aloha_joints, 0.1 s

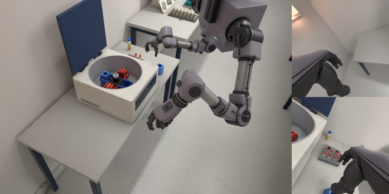R joints -26 -2 133 -34 -89 58, 267 -356 206, -1 0 -100, 43 -90 -1, 65, tips 15 7 124, 24 87 125, 5 87 125, -11 40 66, -27 37 59. L joints 19 40 122 38 -98 20, 504 400 401, 0 1 -100, -100 0 0, 62, tips 15 -8 125, 24 -85 125, 5 -85 126, -11 -40 66, -27 -38 59. Torso joints 527. Base. Camera 785 957 1183, -25 -66 -71, -95 31 4
[0.336, 0.698, 2.131, 0.661, -1.703, 0.348, 0.64, 0.015, -0.008, 0.125, 0.024, -0.085, 0.125, 0.005, -0.085, 0.126, -0.011, -0.040, 0.066, -0.027, -0.038, 0.059, -0.453, -0.040, 2.325, -0.599, -1.552, 1.017, 0.68, 0.015, 0.007, 0.124, 0.024, 0.087, 0.125, 0.005, 0.087, 0.125, -0.011, 0.040, 0.066, -0.027, 0.037, 0.059, 0.527, 0.000, 0.000, 0.000]

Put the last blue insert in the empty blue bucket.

[0.338, 0.695, 2.130, 0.657, -1.704, 0.346, 0.64, 0.015, -0.008, 0.125, 0.024, -0.085, 0.125, 0.005, -0.085, 0.126, -0.012, -0.040, 0.066, -0.027, -0.038, 0.059, -0.678, 0.010, 2.299, -0.548, -1.288, 1.077, 0.68, 0.015, 0.007, 0.124, 0.024, 0.087, 0.125, 0.005, 0.087, 0.125, -0.011, 0.040, 0.065, -0.027, 0.037, 0.059, 0.527, 0.000, 0.000, 0.000]
